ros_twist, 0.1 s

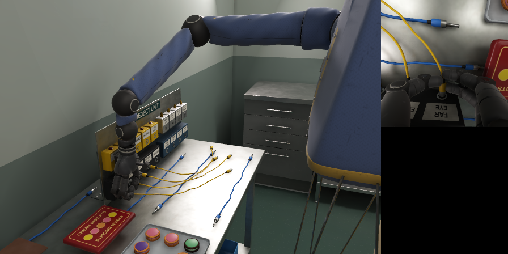R 774 86 46, 7 0 -100, 0 100 0, 1, tips 0 -15 159, 15 5 160, -15 13 161. Base. Camera 150 938 689, 37 -86 -35, -92 -39 -2

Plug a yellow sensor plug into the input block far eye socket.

twist: {linear: {x: 0.017, y: -0.002, z: -0.003}, angular: {x: 0.00, y: 0.00, z: 0.00}}
gripper: {position: 0.000}
thumb: {thumb_x: 0.000, thumb_y: 0.010, thumb_z: 0.000}
index: {index_x: 0.000, index_y: -0.017, index_z: -0.008}
middle: {middle_x: 0.000, middle_y: -0.010, middle_z: 0.000}
cmd_vel: {linear: {x: 0.000, y: 0.000}, angular: {z: 0.00}}
